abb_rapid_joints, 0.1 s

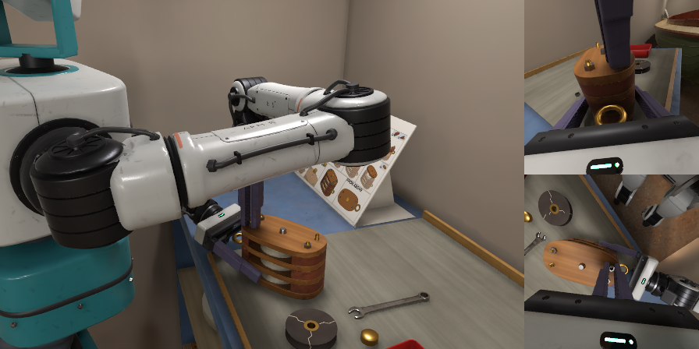R joints 97 18 -95 101 -84 86 -123, 410 -26 132, 0 0 -100, -42 91 0, 12. L joints 67 38 -111 101 -124 -11 6, 438 -59 34, 25 -92 -31, -96 -26 0, 98. Torso joints 389. Base. Camera -59 -652 552, 58 72 -38, 79 -62 1
T_ROB_R: MoveAbsJ [97.1,18.4,-94.9,100.9,-83.9,86.1,-122.6], vmax, fine, tool0;
T_ROB_R: g_MoveTo 12.1;
T_ROB_L: MoveAbsJ [67.2,38.4,-110.9,101.0,-124.5,-11.1,6.1], vmax, fine, tool0;
T_ROB_L: g_MoveTo 97.9;
Set_torso [388.7];
Set_base [0.0,0.0,0.0];

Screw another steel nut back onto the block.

T_ROB_R: MoveAbsJ [97.6,18.4,-95.4,100.9,-83.5,85.7,-94.1], vmax, fine, tool0;
T_ROB_R: g_MoveTo 0.1;
T_ROB_L: MoveAbsJ [67.2,38.3,-111.0,100.9,-124.3,-11.2,6.4], vmax, fine, tool0;
T_ROB_L: g_MoveTo 88.2;
